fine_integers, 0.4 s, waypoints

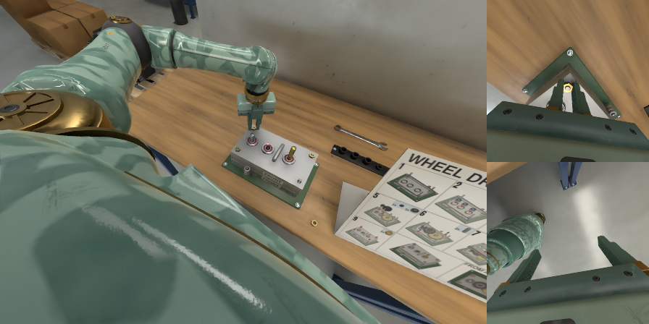R 120 -527 129, 0 -1 -100, 1 -100 1, 110. L 433 270 104, -1 0 -100, 71 -70 0, 16. Base. Head 40 60. Camera 106 43 539, 38 32 -87, 64 -77 0
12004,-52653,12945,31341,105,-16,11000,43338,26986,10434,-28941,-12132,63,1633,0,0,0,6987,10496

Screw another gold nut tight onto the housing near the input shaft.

12021,-52665,12936,31340,105,-16,11000,43432,26905,10397,-29671,-10198,63,0,1,-2,-4,6979,10494
